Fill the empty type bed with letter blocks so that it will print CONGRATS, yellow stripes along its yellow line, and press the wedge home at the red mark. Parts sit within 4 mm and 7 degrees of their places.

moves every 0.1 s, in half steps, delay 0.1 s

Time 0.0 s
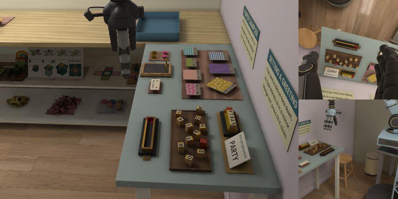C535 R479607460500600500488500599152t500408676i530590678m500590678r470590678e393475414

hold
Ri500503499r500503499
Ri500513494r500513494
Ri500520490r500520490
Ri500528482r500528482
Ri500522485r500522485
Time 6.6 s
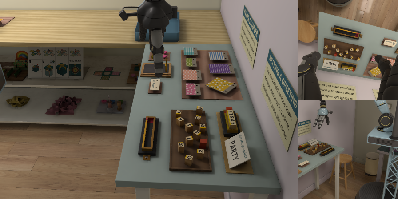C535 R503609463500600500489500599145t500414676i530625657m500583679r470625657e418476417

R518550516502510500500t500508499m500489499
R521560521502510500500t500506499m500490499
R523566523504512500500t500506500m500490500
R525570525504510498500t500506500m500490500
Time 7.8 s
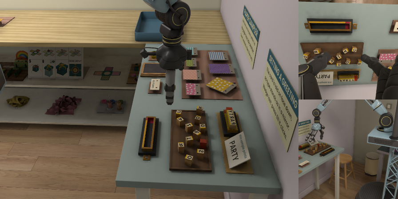C535 R516646475500600505511495599080t500441676i530625657m500544678r470625657e445499429

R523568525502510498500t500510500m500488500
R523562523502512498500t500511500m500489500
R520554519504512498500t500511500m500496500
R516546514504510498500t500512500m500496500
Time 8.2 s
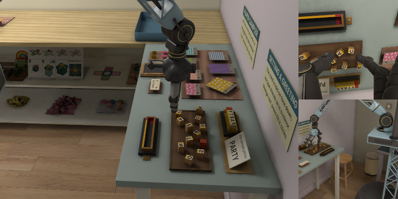C535 R522662481501600506519493598053t500452676i530625657m500529678r470625657e453510434

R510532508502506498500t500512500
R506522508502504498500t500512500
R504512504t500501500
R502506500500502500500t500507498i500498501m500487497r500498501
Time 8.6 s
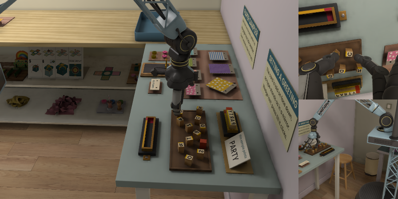C535 R524669484502600508524492597036t500465676i530625657m500525678r470625657e456515436

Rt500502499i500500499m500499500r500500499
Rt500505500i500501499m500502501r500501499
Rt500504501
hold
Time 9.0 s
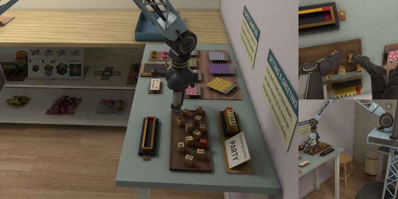C535 R524670484502600508525492596028t500470675i530624657m500521677r470624657e456516437

Rt500506498i500497503m500489496r500497503
R504500502t500501500i500499501m500501500r500499501
R510500506500502500500m500502500
R518500510500504500500t500499501i500501499r500501499
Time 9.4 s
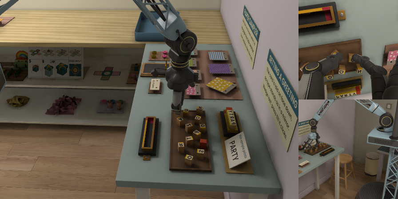C535 R524670484502600508525492596022t500474675i530624657m500520677r470624657e457516437

R526498515502504500500
R528498515502504500500
R524500511500504500500
R514500508
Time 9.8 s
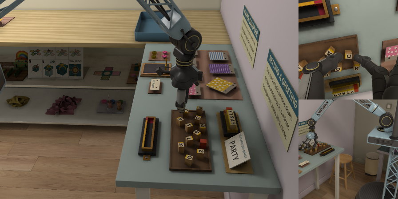C535 R529670486502600509528491596028t500473676i530625657m500524678r470625657e458519438

hold
hold
hold
R500500500
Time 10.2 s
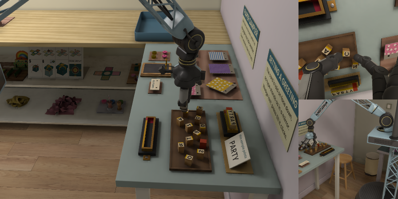C535 R531670487502600508529491595028t500473676i530625657m500524678r470625657e459520439

hold
R500506496
R502514494
R502524494
R502530498
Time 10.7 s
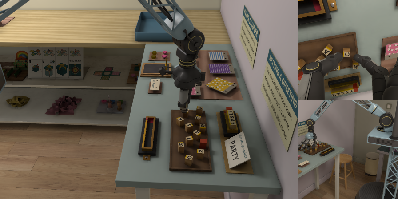C535 R531671487502600508529491595028t500473676i530625657m500524678r470625657e459521439

R500528500
R498520500t500502500m500499500
R498510498t500505500m500496500
Rt500505500
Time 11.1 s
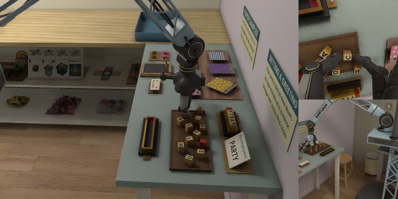C535 R531677487502600508529491595028t500473676i530625657m500524678r470625657e461524439

Rt500505500m500496500
Rt500505500m500496500
Rt500501500m500499500
Rt500503498i500497503m500495498r500497503
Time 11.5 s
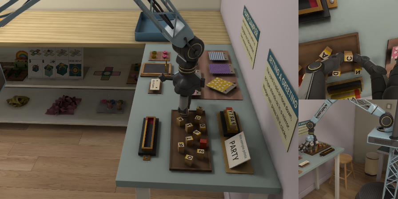C535 R531677487502600508529491595019t500478676i530625657m500521678r470625657e461525439

Ri500493506m500494498r500493506
R500496500t500505498i500493506m500493498r500493506
R500484500i500493506r500493506
R500466500i500494505r500494505
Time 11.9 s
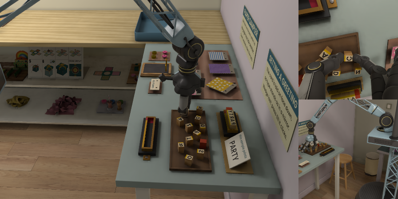C535 R531677487502600508529491595018t500479675i530619662m500520678r470619662e461525439

R500442500i500495504r500495504
R498426498500504500500t500504499i500498502r500498502
R490430488500516500500
R477448471500532500500
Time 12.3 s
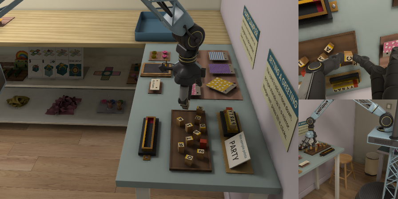C535 R531667487503600508530491595018t500479675i530614666m500520678r470614666e457518438

R455474445500552500500
R434490420500570502500e446438505
R417498400500578502500
R411500394500580502500
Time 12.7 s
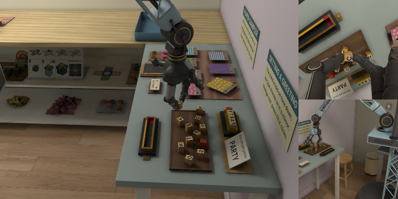C535 R523660476506600507559491580018t500479676i530612667m500520678r470612667e449506437

R409500390500580502500
R413500392498582502500
R419500400498580502500
R430500416498574502500
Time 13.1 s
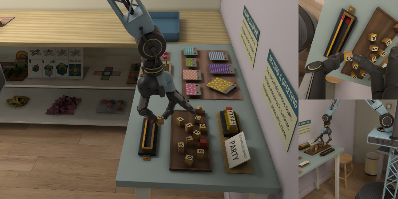C535 R503660452509600503596491528018t500479676i530612667m500520678r470612667e437494436

R453502443498554502500
R475502469498532502500
R490502490498514502500
hold
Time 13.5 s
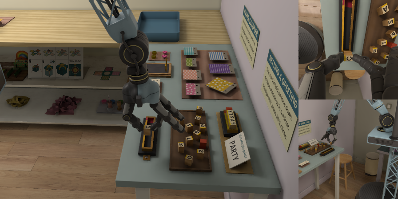C535 R494660441509600500599491493018t500479676i530612667m500520678r470612667e432490437

hold
hold
hold
R500504500500500498500
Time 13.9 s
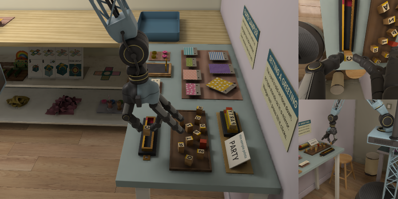C535 R494660441509600499599491493018t500479676i530612667m500520678r470612667e432490438

R500512500
R500526500500500498500
R500536500500498498500
R500542500
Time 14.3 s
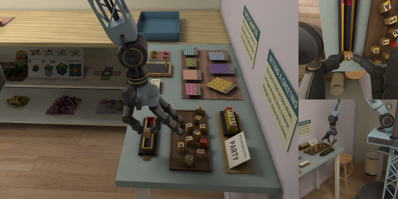C535 R494662441510600499599490493018t500479676i530612667m500520678r470612667e433492438

R500540500500500498500
R500536500
R500530500
R500524500
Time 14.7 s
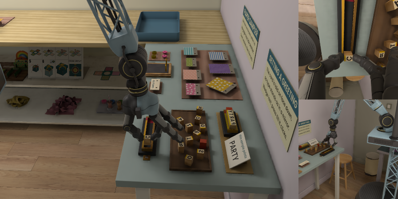C535 R494671441511599499599489493018t500479676i530612667m500520678r470612667e439497439

R500520498
R498514498
R498510498
hold
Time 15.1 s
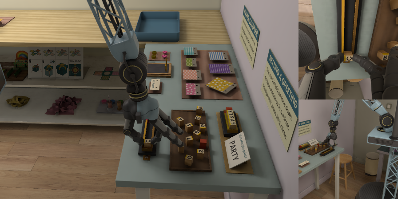C535 R494675441511599499599489493018t500479676i530612667m500520678r470612667e442500439

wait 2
Rt500502500i500501499m500497499r500501499
Rt500501500i500501500m500499500r500501500
Rt500499500m500501500
Ri500501499r500501499
Rt500498500m500501500
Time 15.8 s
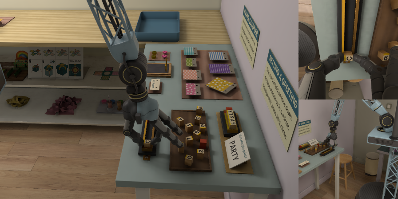C535 R494676441511599499599489493020t500478676i530611668m500521678r470611668e442500439

Ri500498502m500501500r500498502
Rt500497500m500503500
Ri500499501r500499501
Rt500497500i500507495r500507495
Ri500509493r500509493
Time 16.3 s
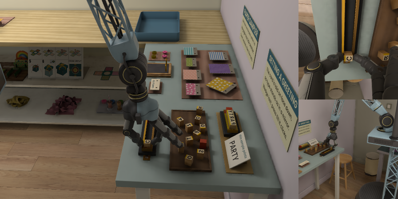C535 R494676441511599499599489493025t500475676i530611669m500524678r470611669e442500439

R500494500i500510491r500510491
R500484500i500509493r500509493
R500472498i500508493r500508493
R500462498i500505496r500505496
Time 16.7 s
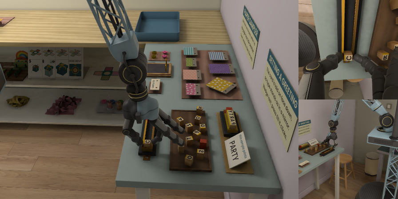C535 R494674441511599499599489493028t500473676i530618663m500524678r470618663e441499439

R502462498500490500500i500503497r500503497
R506476496500476500500
R516490492500454500500i500501499r500501499
R524498487500430502500i500504496r500504496
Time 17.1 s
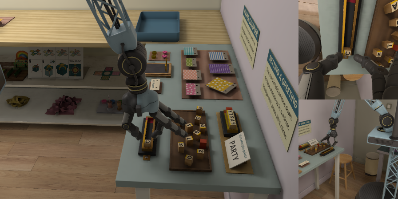C535 R494668441511599500599489498028t500473676i530623659m500524678r470623659e437495436

R533498481500414502500
R537500477500410500500i500504496r500504496
R543498477500410500500i500504496r500504496
R545500477500408500500i500503497r500503497
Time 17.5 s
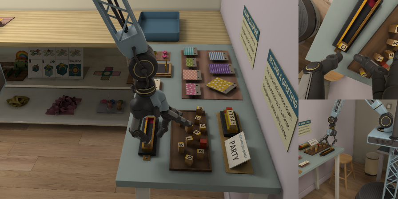C535 R500667438509600505584490553028t500473676i530622659m500524678r470622659e443496421

R549500473502404500500e537528405
R551502471502398500500e537534405
R553502471500396500500i500505496r500505496e535540407
R551504473500396500500e534548411
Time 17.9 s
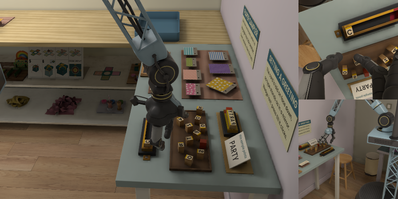C535 R510667433503600509532490594028t500473676i530621660m500524678r470621660e451501402

R551506473500396500500i500503497r500503497
R549506473500398498500
R547506475500400498500
R543506479500402498500
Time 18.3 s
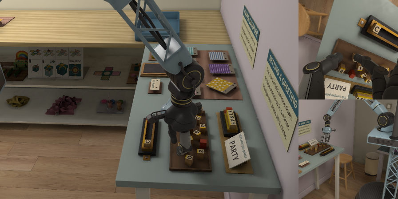C535 R520669427496600508460491591028t500473676i530625657m500524678r470625657e457511386

R534506483500410498500
R524506489500422498500
R514504494500448500500
R508502498500474500500
